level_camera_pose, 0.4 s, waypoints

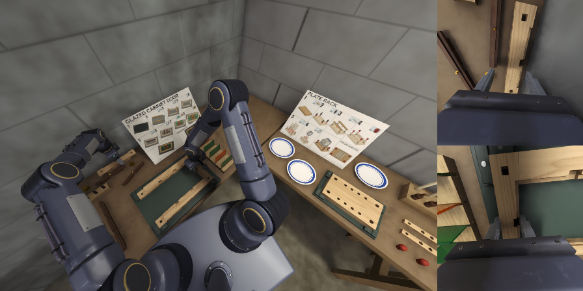R -118 753 383, 0 100 1, -71 1 -71, 40. L -581 732 432, -9 99 9, -74 -12 66, 68. Base. Camera 768, 0 81 58, 100 0 0
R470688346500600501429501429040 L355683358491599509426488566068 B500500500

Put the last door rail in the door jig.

R470689346500600501429501430031 L355684360492599509427488567064
